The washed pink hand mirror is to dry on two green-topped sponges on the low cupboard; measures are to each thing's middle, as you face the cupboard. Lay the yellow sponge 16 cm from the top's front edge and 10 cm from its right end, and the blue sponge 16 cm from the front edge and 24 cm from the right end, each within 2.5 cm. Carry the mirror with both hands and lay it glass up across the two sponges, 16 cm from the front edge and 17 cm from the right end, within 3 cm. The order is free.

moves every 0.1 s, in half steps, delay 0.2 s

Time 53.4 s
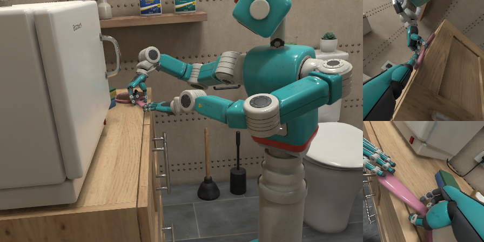C521 R460587521518594472415501448017t510512582i510549583m504529549r493527543l486526539e514577556 L479595494465589529568546442018t537431549i518407566m503399568r488404564l474421559e544573438

Rt500505500i500496500
Rt500504500i500496500
Rt500499500i500496500
Rt500509497i501491497
Rt502519493i503482493m500500498r500500498l501500499
Rt503527487i504477488l501500498
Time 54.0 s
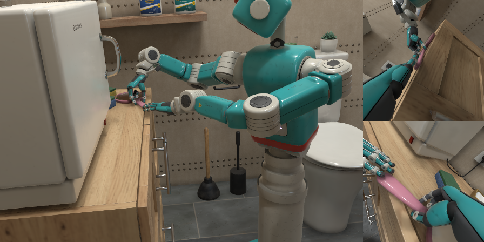C521 R460587521518594472415501448010t510517583i510544583m504529549r493527543l486526539e514577556 L479595494465589529568546442018t537431549i518407566m503399568r488404564l474421559e544573438

Rm500500498
Rt503526488i504477488m500500498r500500498
Ri504476488m500500498l500500498
Rt503525488m500500498r500500498
hold
Rm500500498r500500498l500500498
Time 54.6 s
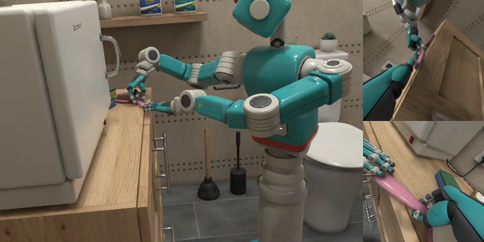C521 R460587521518594472415501448007t510519582i510543582m504529546r493526541l486526537e514577556 L479595494465589529568546442018t537431549i518407566m503399568r488404564l474421559e544573438

hold
L511498502
Rm500500498r500501499l500501500 L515496505
L518498507
L516500507
L511504504
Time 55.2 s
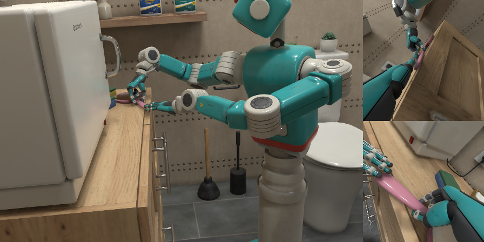C521 R460587521518594472415501448007t510519582i510543582m504529542r493527538l486526534e514577556 L481595495465589529568546442018t537431549i518407566m503399568r488404564l474421559e544574438

L507506503
R502496500
R502492500 L504498501
R504488499 L504492499
R504484499 L504488499
